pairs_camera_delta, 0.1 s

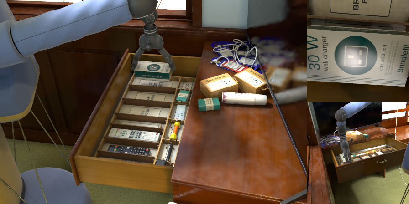R -1 -168 1905, 7 80 60, -97 -7 21, 152, tips 0 -96 174, 15 92 177, -15 92 177. Base. Camera 1823, -7 -79 -61

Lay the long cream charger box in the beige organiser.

position x=+1 y=+13 z=+10 rotation rx=+0.1 ry=+0.3 rz=+0.2 grip=-2 thumb thumb_x=+0 thumb_y=+9 thumb_z=+4 index index_x=+0 index_y=-8 index_z=+3 middle middle_x=+0 middle_y=-6 middle_z=+2 | base forward=+0 left=+0 turn_left=+0.0
